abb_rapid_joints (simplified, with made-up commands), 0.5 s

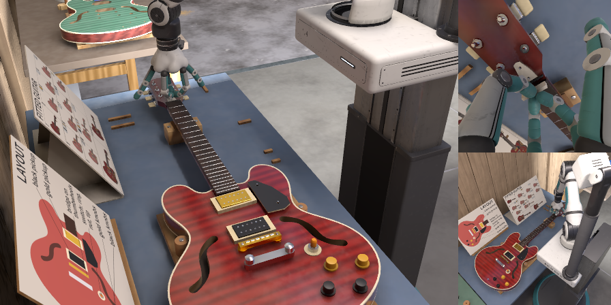R joints 44 49 105 1 26 -135, 423 -352 92, 0 0 -100, 1 100 0, 4, tips 0 -10 133, 98 -32 141, 6 8 134, -7 8 134, -99 -32 141. Torso joints 884. Base. Camera 742 967 802, -29 -78 -56, -93 37 -3
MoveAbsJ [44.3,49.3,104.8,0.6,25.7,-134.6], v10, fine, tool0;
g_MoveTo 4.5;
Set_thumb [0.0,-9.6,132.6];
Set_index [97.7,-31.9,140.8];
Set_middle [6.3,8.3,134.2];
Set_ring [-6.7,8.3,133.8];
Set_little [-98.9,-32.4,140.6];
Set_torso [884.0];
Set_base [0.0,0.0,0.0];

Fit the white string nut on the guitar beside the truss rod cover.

MoveAbsJ [44.0,50.4,104.2,-0.6,25.3,-133.2], v20, fine, tool0;
g_MoveTo 0.0;
Set_thumb [0.0,-6.6,130.7];
Set_index [97.6,-32.0,140.9];
Set_middle [3.5,5.3,131.1];
Set_ring [-3.7,5.2,130.7];
Set_little [-103.4,-34.0,136.9];
